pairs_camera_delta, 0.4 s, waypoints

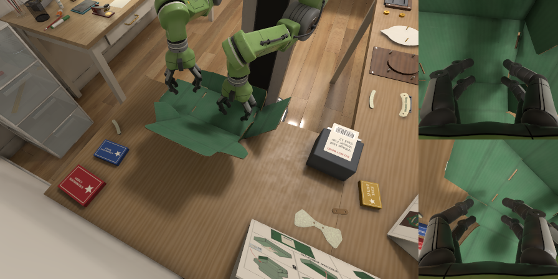R -86 -189 773, 5 59 81, 99 -11 2, 50, tips 19 -33 146, 18 33 147, -18 33 146, -18 -33 146. L 95 -101 774, 7 51 86, 89 35 -28, 51, tips 18 33 146, 18 -33 147, -18 -33 146, -18 33 146. Base. Camera 1463, -6 -52 -85

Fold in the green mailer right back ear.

R: position x=-40 y=-5 z=+8 rotation rx=-5.2 ry=-16.4 rz=-22.3 grip=+1 index index_x=+0 index_y=+0 index_z=+0 middle middle_x=+0 middle_y=+0 middle_z=+0 ring ring_x=+0 ring_y=+0 ring_z=+0 | L: position x=+3 y=+21 z=+37 rotation rx=-0.4 ry=-0.6 rz=+0.4 grip=-1 thumb thumb_x=+0 thumb_y=+0 thumb_z=+0 index index_x=+0 index_y=+0 index_z=+0 middle middle_x=+0 middle_y=-1 middle_z=+0 ring ring_x=+0 ring_y=-1 ring_z=+0 | base forward=+0 left=+0 turn_left=+0.0
